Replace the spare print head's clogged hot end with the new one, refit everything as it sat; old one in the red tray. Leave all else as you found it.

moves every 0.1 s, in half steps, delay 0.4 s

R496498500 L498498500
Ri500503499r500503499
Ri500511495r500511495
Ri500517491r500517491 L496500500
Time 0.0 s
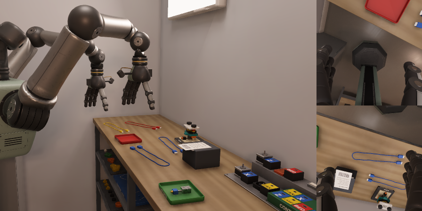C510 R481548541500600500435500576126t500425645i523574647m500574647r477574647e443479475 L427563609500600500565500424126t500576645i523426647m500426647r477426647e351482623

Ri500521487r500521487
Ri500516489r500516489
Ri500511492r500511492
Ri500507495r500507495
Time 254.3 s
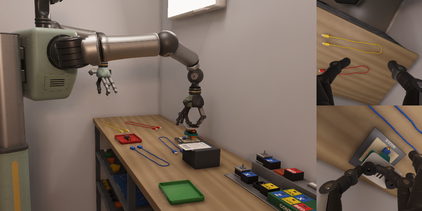C510 R544584606500600500429500570019t500480644i523577645m500517646r477579645e504490547 L419556696500600500436500577070t500544645i523398629m500457647r477397629e347467696

R496498498500608500500t500503499m500496499e497498508
R496498498500600500500t500499500m500501500r500501500e497498508
R496498498500566500500r500501500
R498498498500528500500t500499500
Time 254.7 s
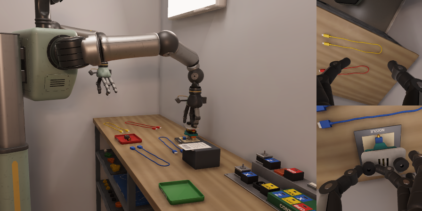C510 R544584606500600500501500600019t500480644i523577645m500517646r477579645e505490546 L419556696500600500436500577070t500544645i523398629m500457647r477397629e347467696

Rt500499500m500500499
R498498498t500497500i500503499m500503500r500503499
R498498498500494500500t500497500m500504500
R498498498500458500500m500503500r500502499
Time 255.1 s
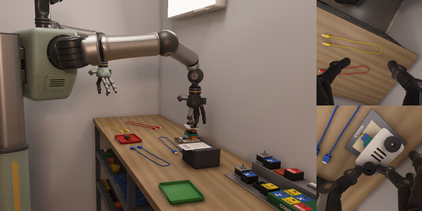C510 R544584606500600500557500582023t500479644i523577645m500519647r477579645e505490547 L419556696500600500436500577070t500544645i523398629m500457647r477397629e347467696

R498498498500414500500i500512494r500510494e493480512
R498498498500392500500i500517490m500501500r500513492
R496498498500390500500i500516490r500513491
R498498496500388498500i500512491r500512491
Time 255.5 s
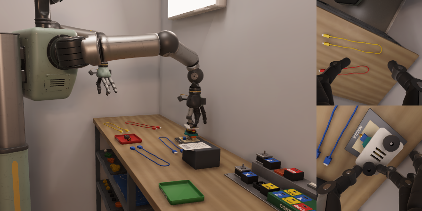C510 R544584606500600500553500585028t500476644i523579644m500522646r477582644e504489547 L419556696500600500436500577070t500544645i523398629m500457647r477397629e347467696

R498498496500390498500i500508494r500509493e497494508
R498498498500388500500e500506506
R498500498500390500500r500503497e499510508
R498500498500390500500i500501499e500510506
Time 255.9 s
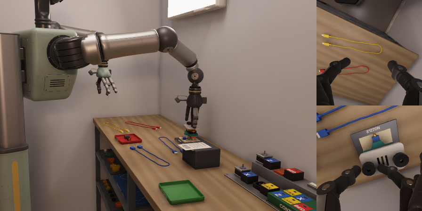C510 R544584606500600500478500597030t500475644i523596635m500523646r477594636e503484548 L419556696500600500436500577070t500544645i523398629m500457647r477397629e347467696

R498498498500386500500
R498498498500388498500e497500510
R498498498500388498500e499508508
R498498496500390500500
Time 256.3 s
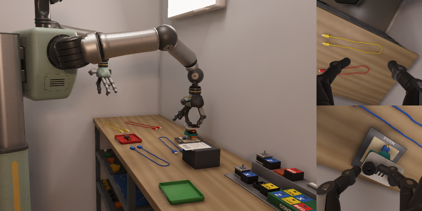C510 R544584606500600500413500549030t500475644i523602630m500523646r477601630e503485548 L419557696500600500436500577070t500544645i523398629m500457647r477397629e347467696

R498498498500388500500e497502510
R498498500500390500500e500510506
R498498498500388500500
R498498498500388498500e497500510
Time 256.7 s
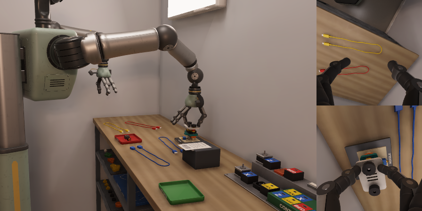C510 R544583606500600500405500467030t500475644i523603629m500523646r477602629e503484548 L419556696500600500436500577070t500544645i523398629m500457647r477397629e347467696

R496498498500386498500e500508504
R498498498500390500500e500508504
R498498498500388500500m500499500e497500508
R498500498500390500500t500504500m500496500e497502508
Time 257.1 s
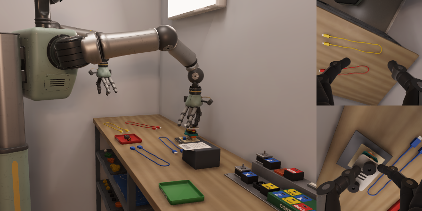C510 R544583606500600500461500408030t500475644i523603629m500523646r477602629e503484548 L419556696500600500436500577070t500544645i523398629m500457647r477397629e347467696

R498500498500394500500
R498498498500428500500m500496500
Rt500504500m500497500
R498498498502496500500t500502499i500499501m500495498r500500501
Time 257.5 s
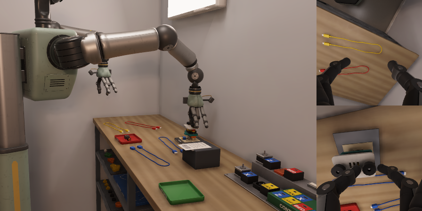C510 R544584606500600500541500409029t500475644i523603629m500523646r477602629e503484548 L419556696500600500436500577070t500544645i523398629m500457647r477397629e347467696

Rt500506498i500495504m500489496r500498502
Rt500508497i500494505m500484494r500494505
R498498498500506500500i500494505r500494505
R498498498500542500500t500510497i500494505m500485495r500494505
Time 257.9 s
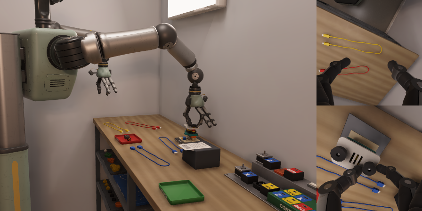C510 R544584606500600500575500434023t500479645i523603629m500520647r477602629e503483548 L419556696500600500436500577070t500544645i523398629m500457647r477397629e347467696

R498498500500586500500i500494505r500494505
R498498500500606500500i500493505r500493505
R498498498500610500500t500509497i500494504r500493504
R498498498500612500500r500493504
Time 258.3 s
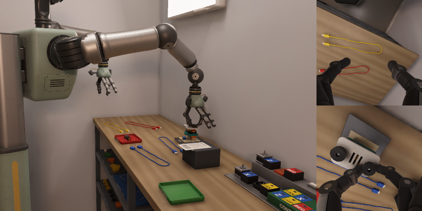C510 R544584606500600500571500430021t500479644i523597634m500518646r477597633e503483548 L419556696500600500436500577070t500544645i523398629m500457647r477397629e347467696

R498498498500614502500i500496502r500493504e502520504
R498498498500612502500i500496502r500493504e499510508
R498498498500610500500i500496502r500493504e497502512
R498498498500612500500i500495502r500494503e497500510
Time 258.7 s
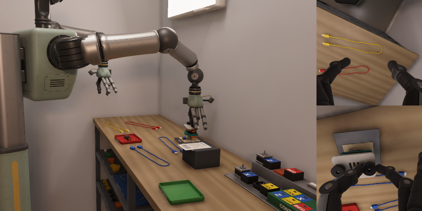C510 R544584606500600500502500400021t500480644i523589640m500519646r477589639e504489547 L419556696500600500436500577070t500544645i523398629m500457647r477397629e347467696

R498496498500614500500
R498498498500614500500i500495502r500497501e500506506
R498498498500614500500e497502510
R498498498500610500500e497500508
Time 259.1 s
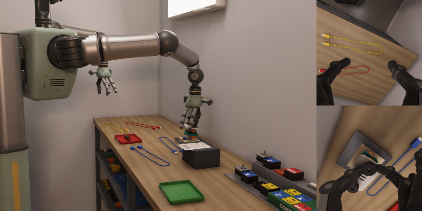C510 R544584606500600500427500432020t500480644i523584642m500518646r477581644e504489547 L419557696500600500436500577070t500544645i523398629m500457647r477397629e347467696

R498498498500614500500e497502508
R498498498500612502500e497502510
R498498498502612502500e497500510
R498498498500612500500
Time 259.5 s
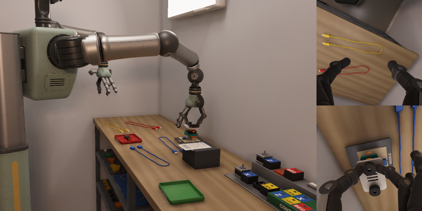C510 R544584606500600500400500509021t500480644i523579644m500519646r477577645e504490547 L419557696500600500436500577070t500544645i523398629m500457647r477397629e347467696

R496498498500610500500e500508506
R496498498500612500500e497496510
R498498498500612500500t500507498i500499501m500488496
R498498498500614500500t500503499i500499500m500495498e497502510
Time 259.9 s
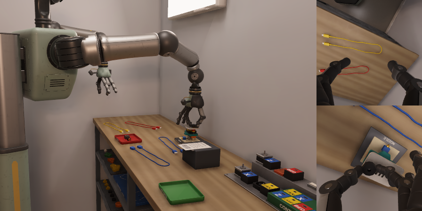C510 R544584606500600500440500580020t500480644i523579644m500518646r477577645e504490547 L419556696500600500436500577070t500544645i523398629m500457647r477397629e347467696

R498498498502606500500t500500499i500500499m500501500
R496498498500568500500t500499500i500501500e497500510
R498498498500528502500i500501500m500501500
R498498498500504500500t500499500
